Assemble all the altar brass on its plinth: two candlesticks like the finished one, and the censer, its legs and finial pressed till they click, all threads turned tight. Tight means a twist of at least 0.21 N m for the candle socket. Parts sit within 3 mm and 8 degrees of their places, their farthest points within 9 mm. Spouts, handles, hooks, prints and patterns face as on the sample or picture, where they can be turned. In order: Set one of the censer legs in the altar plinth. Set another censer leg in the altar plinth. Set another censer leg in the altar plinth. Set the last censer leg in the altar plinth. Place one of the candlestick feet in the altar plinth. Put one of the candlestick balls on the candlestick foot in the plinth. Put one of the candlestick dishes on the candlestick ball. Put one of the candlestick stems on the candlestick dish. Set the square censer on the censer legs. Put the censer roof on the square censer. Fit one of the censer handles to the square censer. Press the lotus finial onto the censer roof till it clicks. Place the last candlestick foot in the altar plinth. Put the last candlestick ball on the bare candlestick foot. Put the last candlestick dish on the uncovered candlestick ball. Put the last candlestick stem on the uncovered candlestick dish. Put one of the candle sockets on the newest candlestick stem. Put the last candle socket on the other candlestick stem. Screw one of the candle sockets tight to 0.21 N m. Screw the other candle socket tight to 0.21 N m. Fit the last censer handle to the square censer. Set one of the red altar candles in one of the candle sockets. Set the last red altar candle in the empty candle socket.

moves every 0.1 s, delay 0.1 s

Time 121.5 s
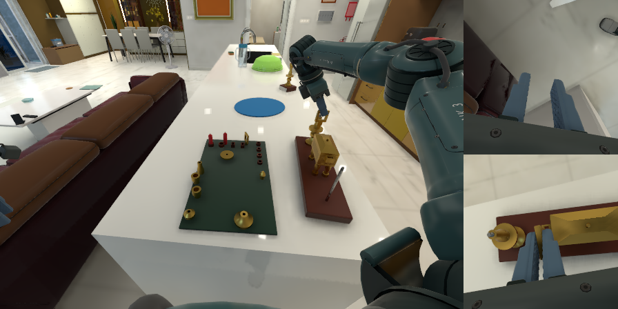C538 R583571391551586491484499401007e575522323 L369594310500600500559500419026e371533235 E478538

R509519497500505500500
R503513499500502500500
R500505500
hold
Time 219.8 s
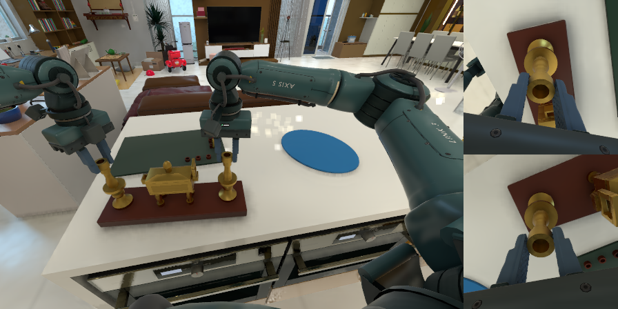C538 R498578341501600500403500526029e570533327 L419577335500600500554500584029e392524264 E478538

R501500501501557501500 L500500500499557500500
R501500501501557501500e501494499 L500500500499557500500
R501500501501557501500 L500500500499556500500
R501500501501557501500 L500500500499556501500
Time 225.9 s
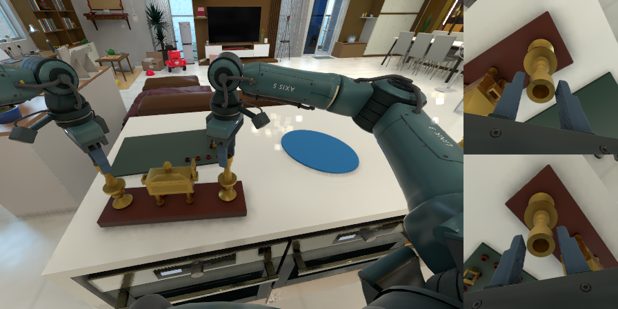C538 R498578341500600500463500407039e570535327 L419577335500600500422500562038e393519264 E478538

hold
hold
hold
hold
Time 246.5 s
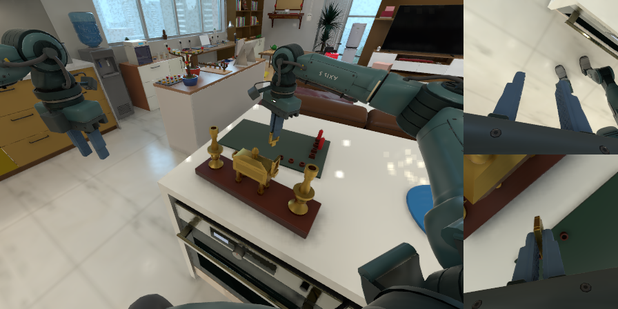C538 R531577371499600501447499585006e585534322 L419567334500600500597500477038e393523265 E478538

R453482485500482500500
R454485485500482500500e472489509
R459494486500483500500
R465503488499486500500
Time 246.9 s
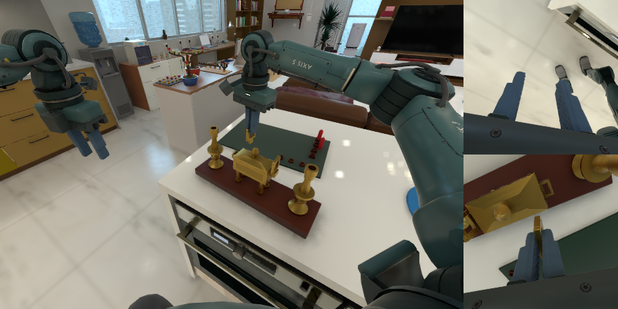C538 R512571365499600501427499568006e574530326 L419567334500600500597500477038e393523265 E478538

R477513492499491500500
R488517497500496501500
R496512499
hold
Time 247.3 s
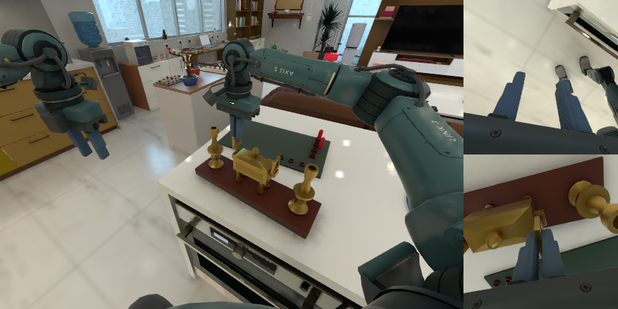C538 R505576363499600500421499562006e570532327 L419567334500600500597500477038e393523265 E478538

R501500500500500500500
hold
R500500500
R500502499500499500500
R499504499
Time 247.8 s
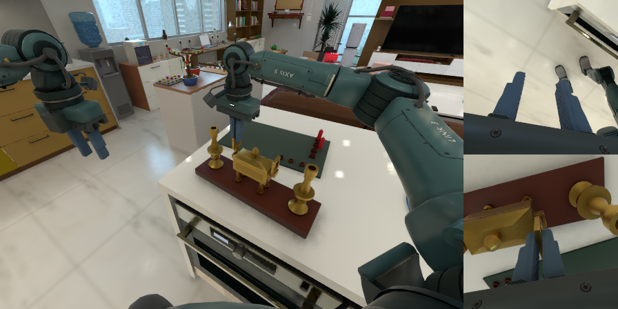C538 R505577363499600500421499561006e570532327 L419567334500600500597500477038e393523265 E478538

R500505500
R500504500
R500504500
R500505500
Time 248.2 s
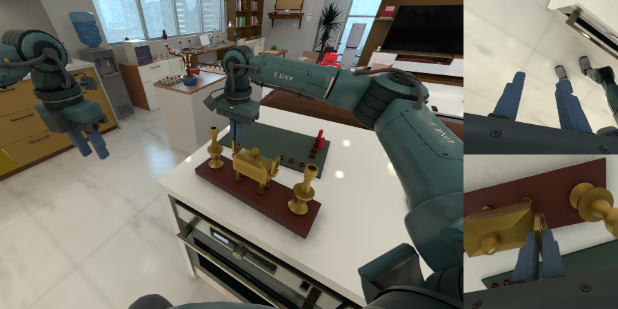C538 R505579363499600500421499561006e570533327 L419567334500600500597500477038e393523265 E478538

R500505500
R500505500
R500504500
R500505500
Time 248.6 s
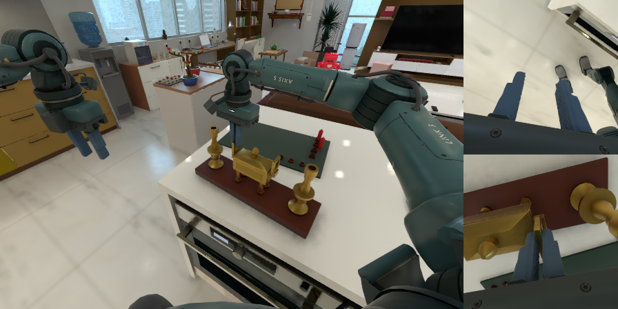C538 R505581363499600500421499561006e570534327 L419567334500600500597500477038e393523265 E478538

R500505500
R500504500
R500502500
hold
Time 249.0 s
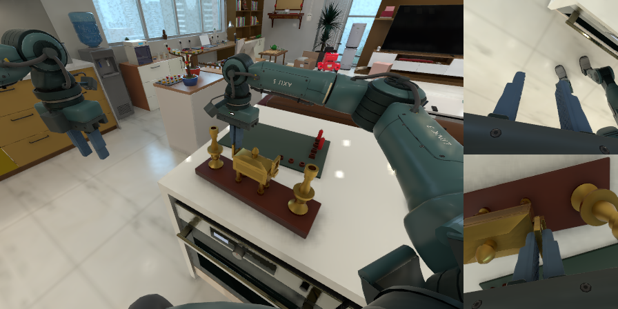C538 R505582363499600500421499561006e570535328 L419567335500600500597500477038e393523265 E478538

hold
R500501500499500500510
R500501500499500500509
hold
hold
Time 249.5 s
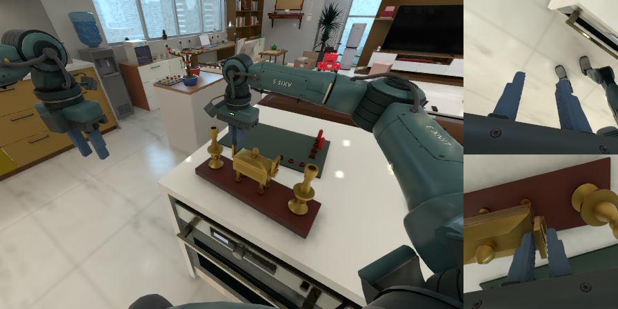C538 R505583363499600499421500561015e570535327 L419567334500600500597500477038e393523265 E478538

R500495499
R500487499
R502479501500502500500
R507476504500505501500
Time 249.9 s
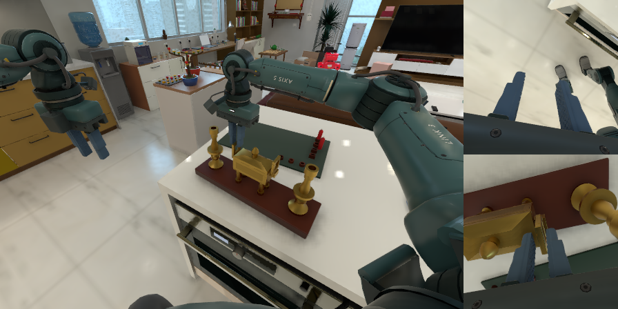C538 R505578363499600499421499562015e570533327 L419567334500600500597500477038e393523265 E478538

R513483506498509502500
R520493510497514502500
R524503512497517502514
R525507512497518503500
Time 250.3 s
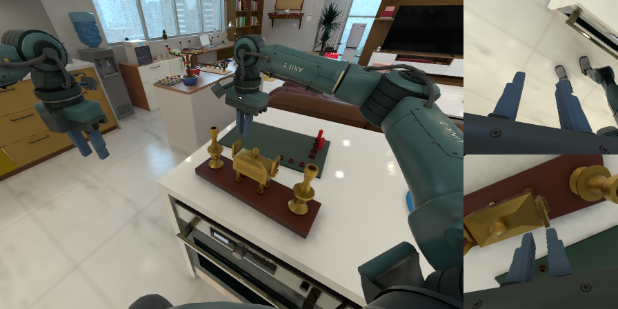C538 R513574367496600497434500575020e575532326 L419567334500600500597500477038e393523265 E478538

R525508512497518504500
R525508512498519504500
R525509513498519503500
R525509513498518503500
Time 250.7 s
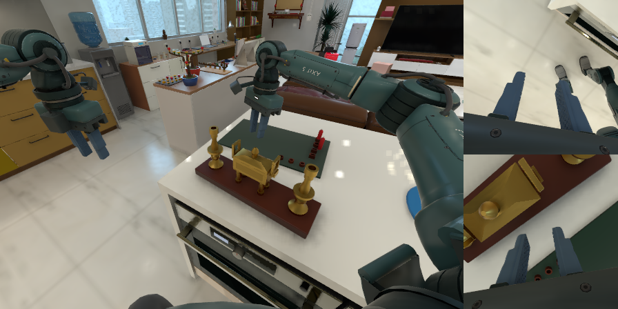C538 R523577372489599495457500590029e582535323 L419567334500600500597500477038e393523265 E478538

R525508513499518504500
R525508513499518504500e516501492
R525508512499518504500
R524507513499518504500
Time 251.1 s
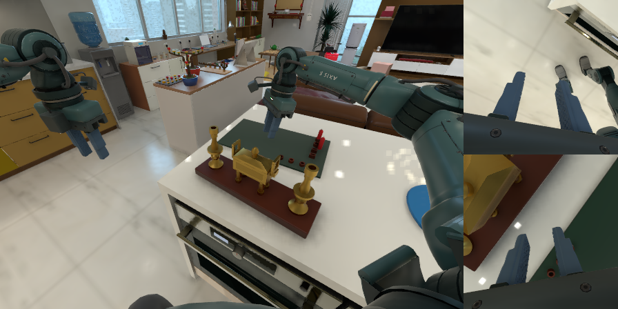C538 R534580377482598497482500598029e588536320 L419567334500600500597500477038e393523265 E478538

R525508513499518504500
R525508513500518504500
R525508514500518504500
R525508514501518504500
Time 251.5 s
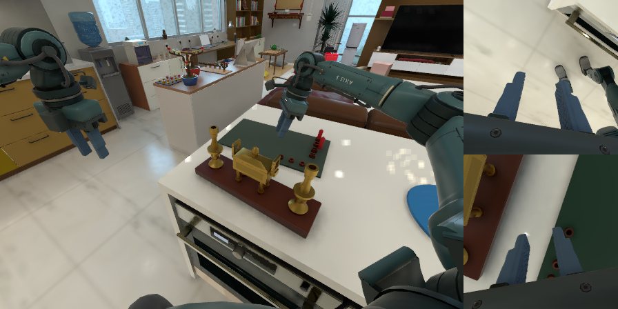C538 R544584382476597502509500600029e594538317 L419567334500600500597500477038e393523265 E478538

R525508514501518504500
R525508514501518504500
R525508514501518504500
R525508514501518504500
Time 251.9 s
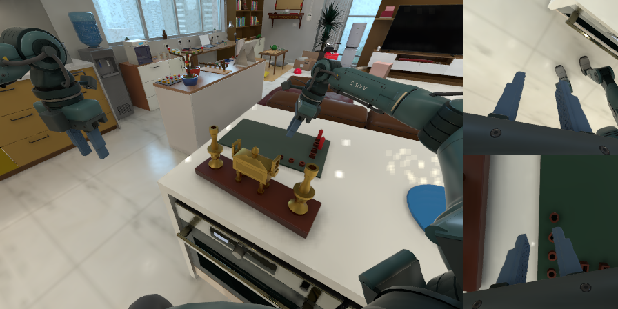C538 R555587388472596510535500594029e598540314 L419567334500600500597500477038e393523265 E478538

R526508514502518504500
R526507514502518504500
R526507514502518503500
R525508515503518503500
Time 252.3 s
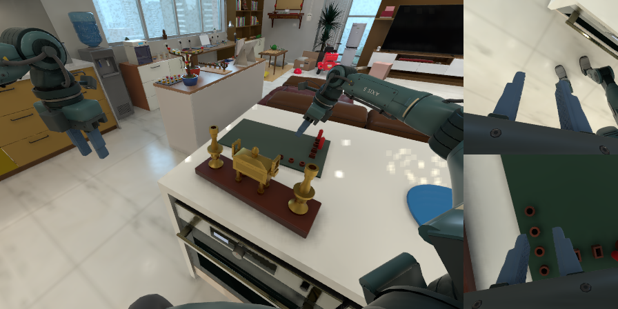C538 R566590394471594520558501581029e601542312 L419567334500600500597500477038e393523265 E478538

R526508515503518503500
R527508515503518503500
R527508515503518503500
R527507514504518503500
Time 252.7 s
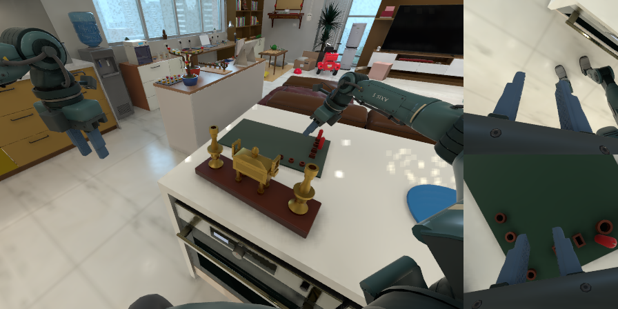C538 R579594401474591532580501561029e603543310 L419567334500600500597500477038e393523265 E478538

R527507514504518502500
R527507514504518502500
R527508515504518502500e500500501
R527508515504518501500e499499501
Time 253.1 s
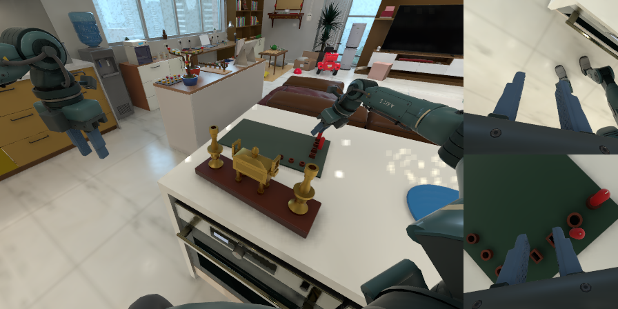C538 R589597406480589542591501541029e605545309 L419567334500600500597500477038e393523265 E478538

R524506513504516501500
R519505509503513501500
R512503505502508500500
R505501502
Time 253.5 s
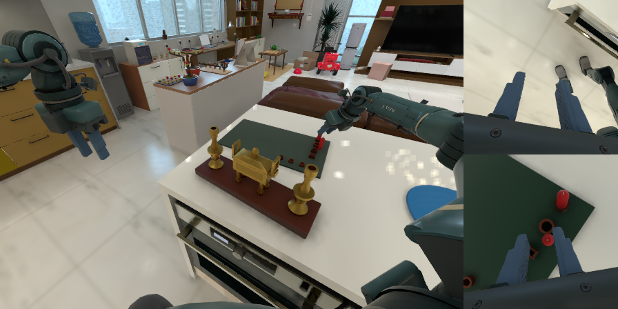C538 R598599410488586549597501522029e604545309 L419568334500600500597500477038e393523265 E478538

R501500501500501500500
hold
hold
R500507500
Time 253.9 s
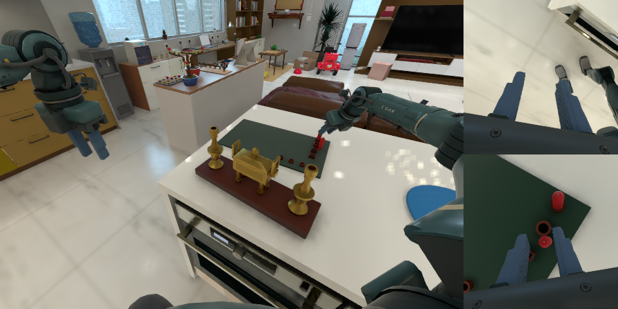C538 R598600410488586549598501521029e604545309 L419568334500600500597500477038e393523265 E478538

R500515501499500499500
R501524501
R500527500
R500522499
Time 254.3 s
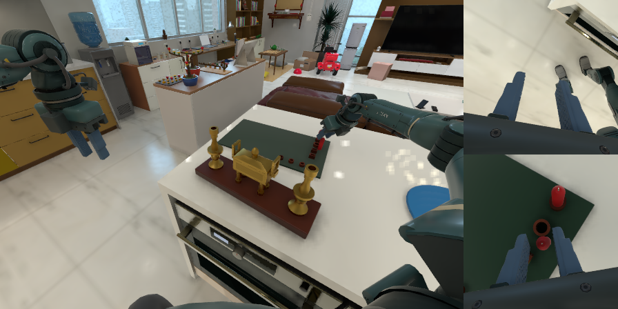C538 R598608411489587548598500521029e602548310 L419568334500600500597500477038e393523265 E478538

R500513500
R500505500
hold
hold
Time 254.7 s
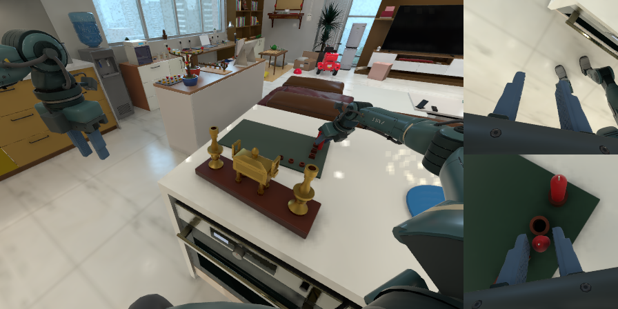C538 R598612411489587548598500521029e602550311 L419568334500600500597500477038e393523265 E478538

R501500500500500500480
hold
R500500500
hold
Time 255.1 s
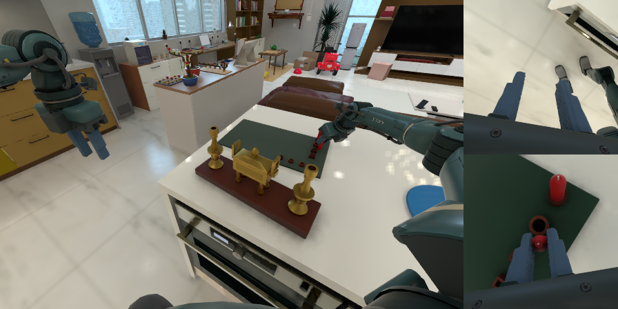C538 R598612411489587548598500521016e602550311 L419568334500600500597500477038e393523265 E478538

R500498500
R500492500
R498484500500499500494
R491474497500498500500
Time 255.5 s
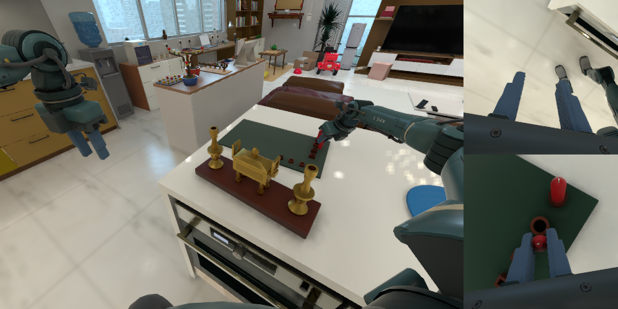C538 R598608411489587548598500522016e602549310 L419568334500600500597500477038e393523265 E478538

R481468494500496500500
R468471490500492500500
R457476487500489501500
R451480486500489501500
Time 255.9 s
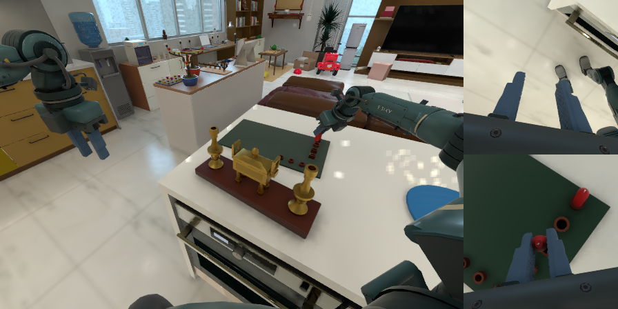C538 R583595406483587547594501534016e606545308 L419568334500600500597500477038e393523265 E478538

R450481486500489500500
R450483485499488500500
R449482485499488500500
R449482485500488501500e495493506
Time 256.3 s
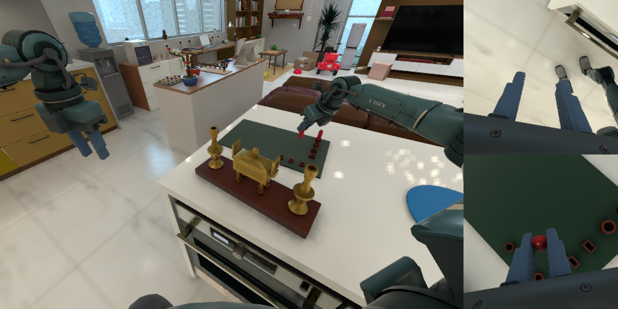C538 R564589401476587543588500547016e605543308 L419568334500600500597500477038e393523265 E478538

R450482485500488501500e492493507
R451482484500488500500e490493508
R451483484500488500500
R450482485500488500500
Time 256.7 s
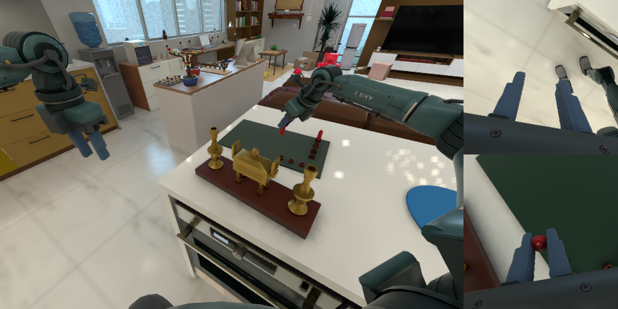C538 R543581395469587539579500562016e601540312 L419568334500600500597500477038e393523265 E478538

R450481485500488500500
R450481485500488500500
R450482485500488501500
R451482484500488501500
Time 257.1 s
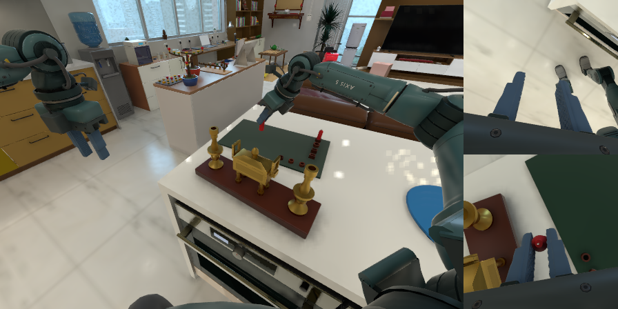C538 R522574388462587533566501575016e593538318 L419568334500600500597500477038e393523265 E478538

R451482484500489500500e476490513
R451481484500489500500e473488513
R451482484500488500500
R452484485500488500500
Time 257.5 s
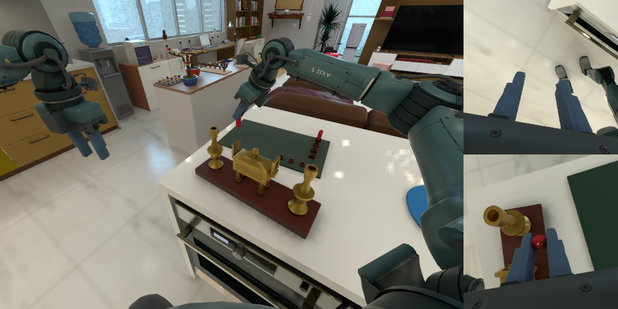C538 R498565381457587525551501586016e582533323 L419567334500600500597500477038e393523265 E478538

R455486486500489500500
R467495489500493500500
R481504494500496500500
R493507498500498501500
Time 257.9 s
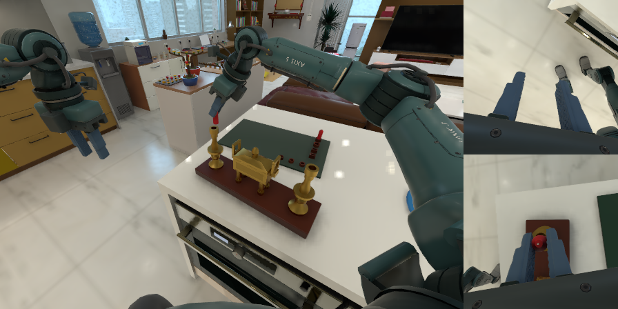C538 R487563378455587521543501590016e572532327 L419567335500600500597500477038e393523265 E478538

hold
hold
hold
hold
R500502500500500499500
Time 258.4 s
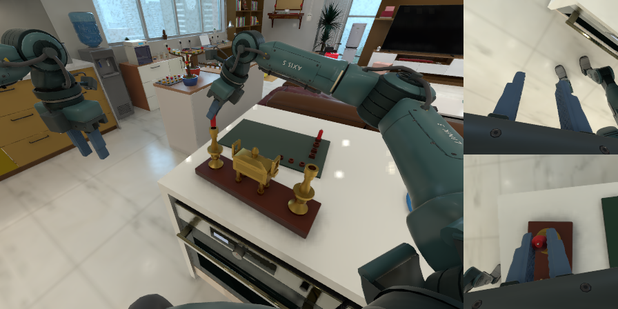C538 R486564377454586520542501591016e572533327 L419567334500600500597500477038e393523265 E478538

R500504500
R500505500
R500505500
R500505500
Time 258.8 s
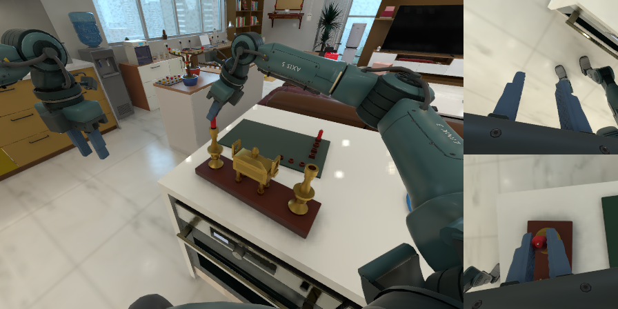C538 R486566377455587520542500591016e572533327 L419567334500600500597500477038e393523265 E478538

R500506500
R500506500
R500506500
R500506500
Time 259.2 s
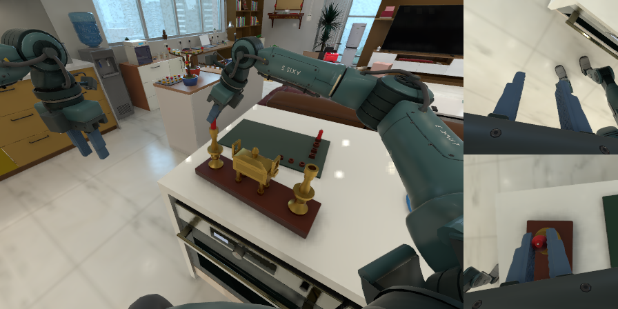C538 R486567377455587521542500591016e572534327 L419567335500600500597500477038e393523265 E478538

R500507500
R500508500499500499500
R500509500
R500509500
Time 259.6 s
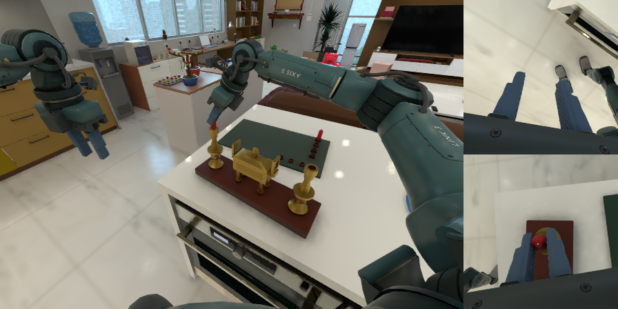C538 R486569377455587520542501591016e572535327 L419567335500600500597500477038e393523265 E478538

R500509500
R500509500
R500509500
R499511501
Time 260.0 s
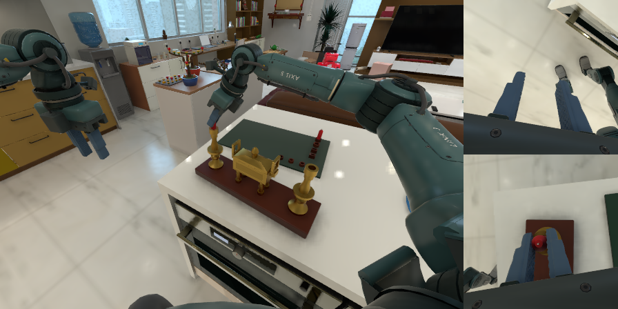C538 R486570378455587521542501591016e572535327 L419567335500600500597500477038e393523265 E478538

R499513501
hold
R499514501
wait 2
R499508501
R499503501499500499510
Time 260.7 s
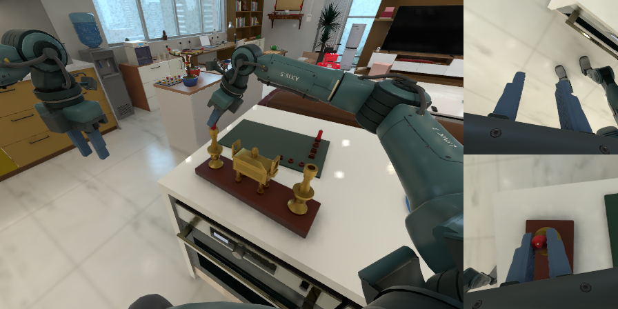C538 R486570378454587521542501591016e572535328 L419567335500600500597500477038e393523265 E478538

R499502500
R499500500
hold
R501497500
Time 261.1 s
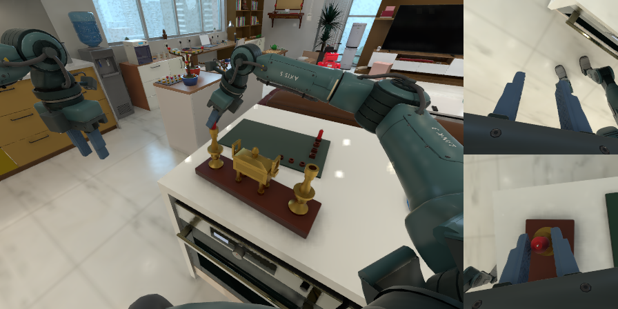C538 R486571377455587520542501591026e572535327 L419567334500600500597500477038e393523265 E478538

R504492499
R509486498
R519483500501503501500
R529486504501507501500
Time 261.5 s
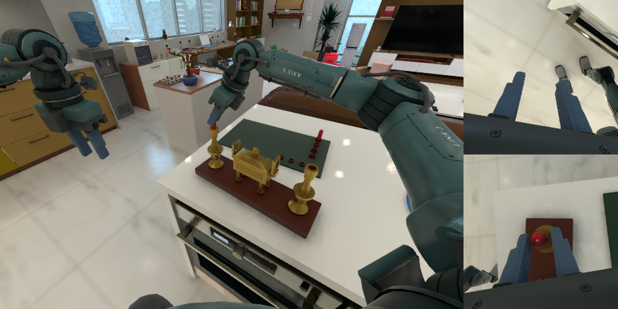C538 R488567377455587520542501591026e575534326 L419567334500600500597500477038e393523265 E478538

R538498513501512502500
R544510520501516503500e531503487
R547516524502518503500
R548516524503518503504
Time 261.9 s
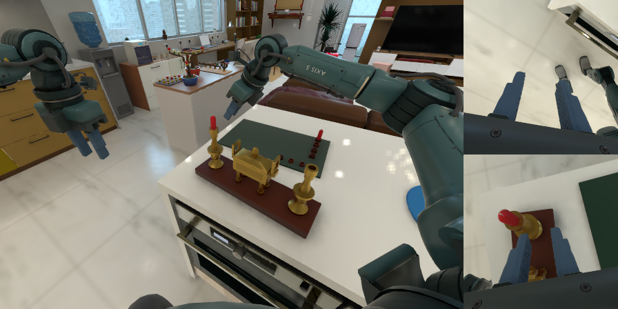C538 R505567383457585530559501581026e588535321 L419567334500600500597500477038e393523265 E478538

R548517524503518503500
R547516524502518503500
R548516524503518503500
R548516523503518502500
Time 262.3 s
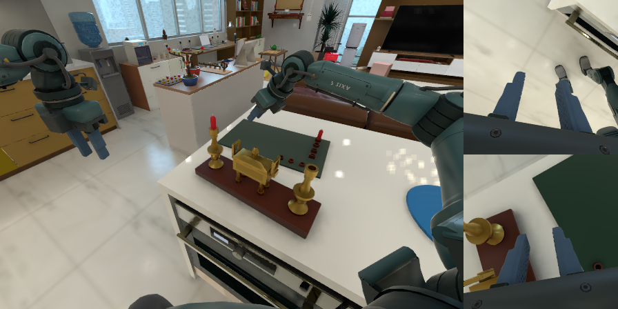C538 R528575394464581546580501560030e598539315 L419567334500600500597500477038e393523265 E478538

R548516523503518502500
R548516524504518502500
R549517524504518501500
R549516523503518501500e508503494
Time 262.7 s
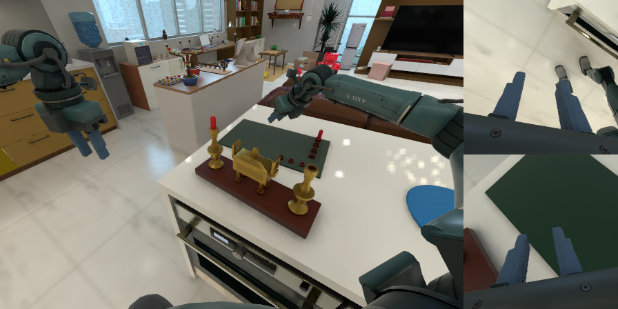C538 R548582403476578558593501537030e603542310 L419567334500600500597500477038e393523265 E478538

R549516523504518501500e506501495
R549515523504518501500
R549515522504518500500
R549515522504518500500
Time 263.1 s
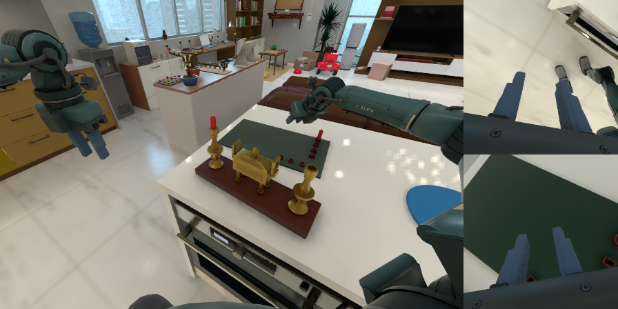C538 R570588413492575566599501511030e604543309 L419567334500600500597500477038e393523265 E478538

R549515522504518500500
R549515522504518500500
R549515521504518499500
R547514520504517499500
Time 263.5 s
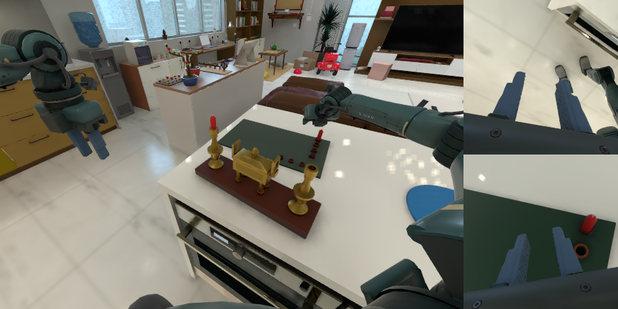C538 R588594421508571570599501488030e601546311 L419567334500600500597500477038e393523265 E478538

R538511517504514499500
R527507512503510499500
R514504506
hold
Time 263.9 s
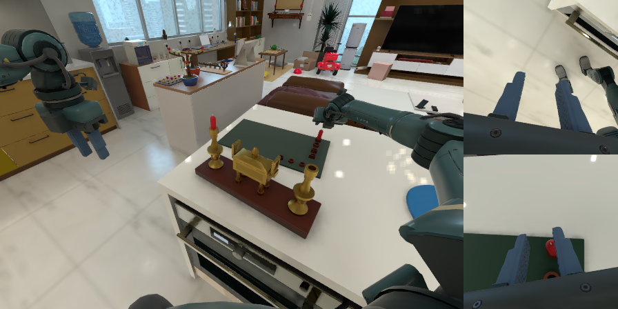C538 R603598427521568570595501470030e597549315 L419567334500600500597500477038e393523265 E478538

hold
hold
hold
R501508500500501500500
R502516500
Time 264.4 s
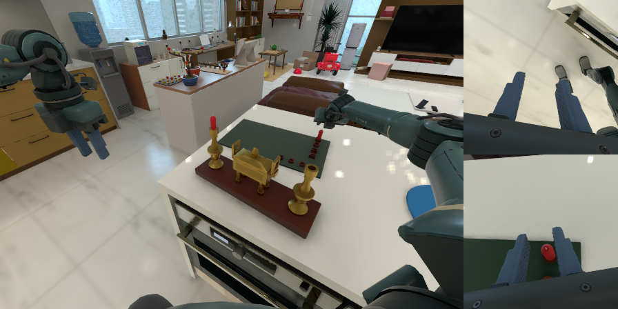C538 R603598427522568570595501470030e596549315 L419567334500600500597500477038e393523265 E478538

R501526500
R500530500501500499500
R500525500
R500515500500500500500
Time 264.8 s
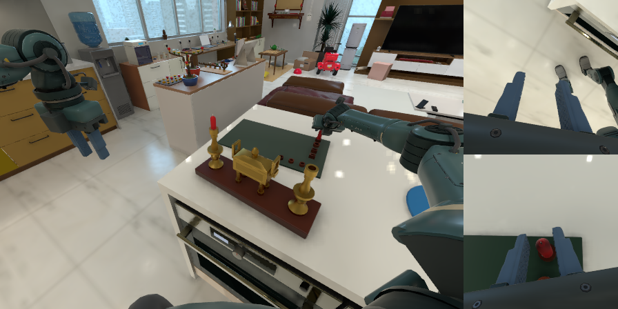C538 R604609427523567571595500470030e594554316 L419567334500600500597500477038e393523265 E478538

hold
hold
hold
R500500500500500500480
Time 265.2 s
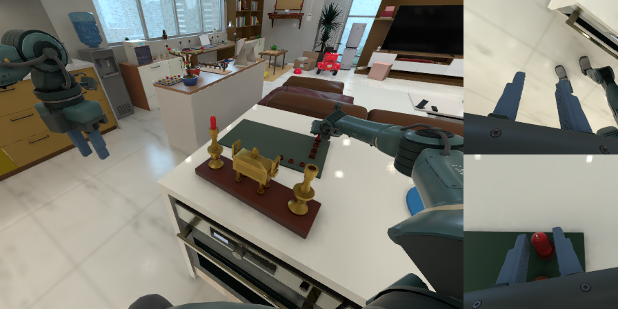C538 R604611427523567571595500470030e593554316 L419567334500600500597500477038e393523265 E478538

hold
hold
hold
hold
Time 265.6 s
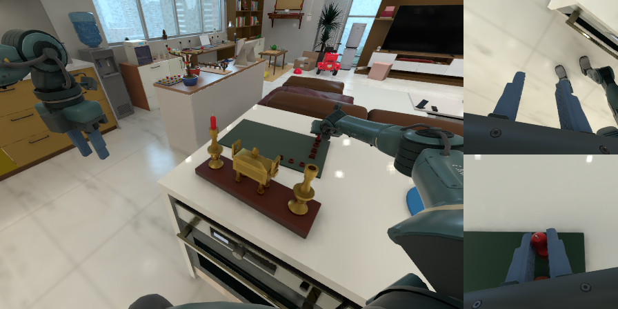C538 R604611427523567571595500469016e593554316 L419567334500600500597500477038e393523265 E478538

R500500500500500500493
R500496500e501494500
R500487500
R495477497500498500500
R486471491500495500500
